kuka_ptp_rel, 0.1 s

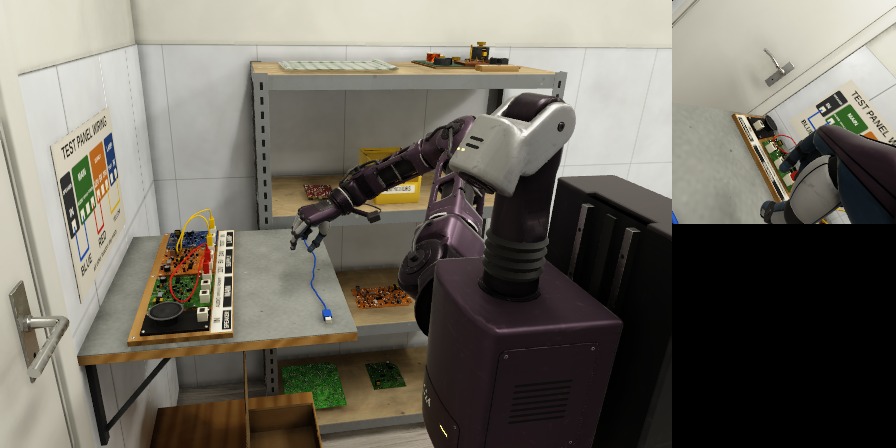R joints 43 133 -86 95 16 51 59, 232 -546 968, 41 -3 -91, 84 40 37, 21, tips 12 16 104, 13 62 106, 6 37 62, -8 34 55, -18 33 50. Torso joints 571. Base. Camera 335 477 1434, -16 -91 -37, -99 16 2

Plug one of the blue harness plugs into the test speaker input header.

PTP_REL {A1 -2.55, A2 -0.58, A3 -0.19, A4 -0.33, A5 0.92, A6 1.65, A7 4.20}
GRIP(21.1)
